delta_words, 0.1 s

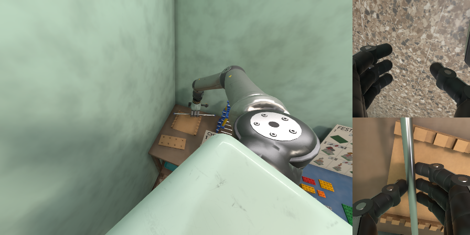R 150 769 643, -1 100 0, -4 0 -100, 7, tips 0 -13 144, 23 12 146, 0 12 146, -23 12 146. L -76 1091 -469, 2 91 -41, 25 39 88, 50, tips 0 34 145, 23 -33 147, 0 -33 147, -23 -33 147. Base. Head -41 52. Camera 1615, 0 78 62, 100 0 0

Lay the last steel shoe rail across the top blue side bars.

R up 2 tipaway 0 close 7t500508497i500496498m500496498r500496498 L right 0 tipaway 0 open 1t500500500i500500500m500500500r500500500 B500500500 E500500
